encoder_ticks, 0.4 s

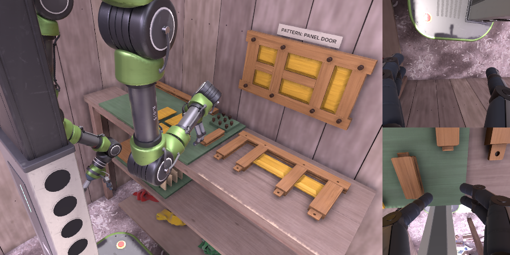R joints -13 -3 113 39 -100 111, 422 -78 931, 0 -2 -100, 4 -100 2, 43, tips 0 -31 145, 12 30 147, -12 30 147. L joints 0 -20 68 0 -98 0, 110 221 619, -17 0 -98, -98 0 17, 126, tips 0 75 145, 12 -74 147, -12 -74 147. Torso joints 706. Base. Camera -263 -681 1574, 63 56 -54, 69 -73 5
1905,2014,3339,2489,914,3309,43,0,-31,145,12,30,147,-12,30,147,2044,1821,2823,2050,931,2051,126,0,75,145,12,-74,147,-12,-74,147,706,0,0,2048

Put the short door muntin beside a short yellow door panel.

1880,2026,3326,2482,929,3327,43,0,-31,145,12,30,147,-12,30,147,2045,1821,2823,2049,931,2051,126,0,75,145,12,-74,147,-12,-74,147,706,0,0,2048
